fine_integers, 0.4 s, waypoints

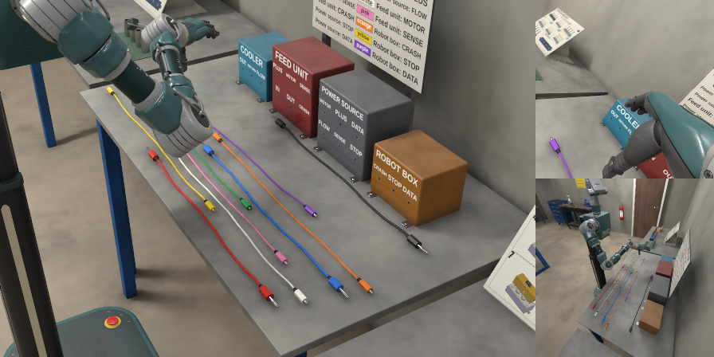R 475 197 192, 33 34 -88, 74 48 46, 96, tips 15 -12 123, 21 106 124, 4 106 125, -13 107 122, -28 104 102. Base. Camera -210 -1430 989, 40 72 -57, 87 -49 0
47543,19705,19212,13627,25803,6993,9600,1504,-1207,12306,2108,10567,12423,397,10636,12531,-1253,10673,12161,-2815,10440,10220,0,0,0

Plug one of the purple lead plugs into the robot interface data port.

42907,22207,15509,19832,26091,5640,9600,1492,-1200,12307,2112,10562,12425,393,10631,12533,-1256,10666,12164,-2816,10434,10224,-3,-4,0
